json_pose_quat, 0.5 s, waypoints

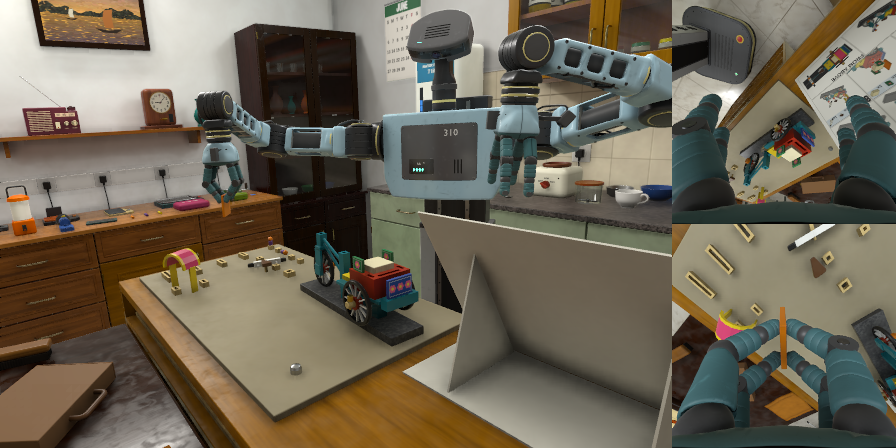R 417 -459 237, 1 0 -100, -40 92 0, 0, tips 19 -9 130, 19 7 131, -19 8 131, -19 -8 131. L 415 207 281, 3 -8 -100, 95 30 0, 112, tips 19 66 131, 19 -66 131, -19 -66 131, -19 66 131. Base. Camera 1230 300 404, -85 -47 -23, -47 88 -6
{"right": {"position": [0.417, -0.459, 0.237], "rotation": [0.004, -0.206, 0.979, -0.002], "gripper": 0.000, "thumb": [0.019, -0.009, 0.130], "index": [0.019, 0.007, 0.131], "middle": [-0.019, 0.008, 0.131], "ring": [-0.019, -0.008, 0.131]}, "left": {"position": [0.415, 0.207, 0.281], "rotation": [0.034, 0.591, 0.806, -0.024], "gripper": 0.112, "thumb": [0.019, 0.066, 0.131], "index": [0.019, -0.066, 0.131], "middle": [-0.019, -0.066, 0.131], "ring": [-0.019, 0.066, 0.131]}, "base": [0.000, 0.000, 0.000]}

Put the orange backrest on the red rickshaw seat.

{"right": {"position": [0.462, -0.258, 0.265], "rotation": [0.005, -0.015, 1.000, 0.004], "thumb": [0.019, 0.006, 0.123], "index": [0.019, -0.016, 0.116], "middle": [-0.019, -0.016, 0.117], "ring": [-0.019, 0.016, 0.117]}}
